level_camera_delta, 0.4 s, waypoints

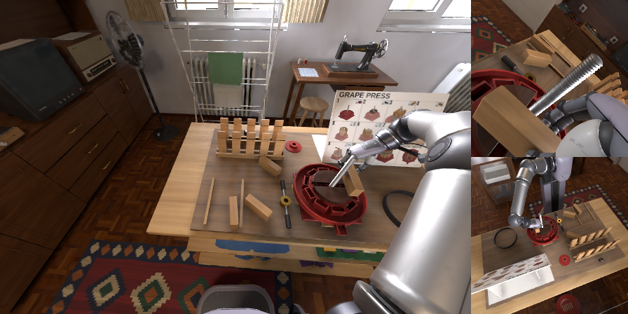R 379 434 331, -2 99 -14, -99 0 10, 23, tips 13 22 104, 20 57 105, 5 57 105, -8 36 47. Base. Head -1 48. Camera 584, 0 74 67, 100 0 0

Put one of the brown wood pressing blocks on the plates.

R493501502500496501485t502518495i499492498m500491497 B500500500
